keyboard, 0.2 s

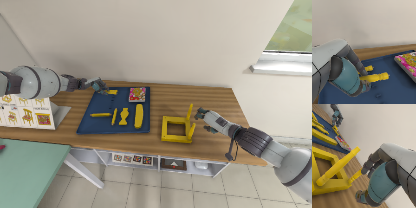R 247 566 411, -11 82 55, -60 -50 63, 46, tips 22 25 153, 30 91 154, 5 91 154. L -363 617 724, 55 83 3, -3 6 -100, 4, tips 22 -39 154, 24 -73 155, 9 -55 80. Base. Head 6 46. Camera 685, 0 72 69, 100 0 0

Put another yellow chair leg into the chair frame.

L> d30 r8 s16 i7 e7 j3 x4
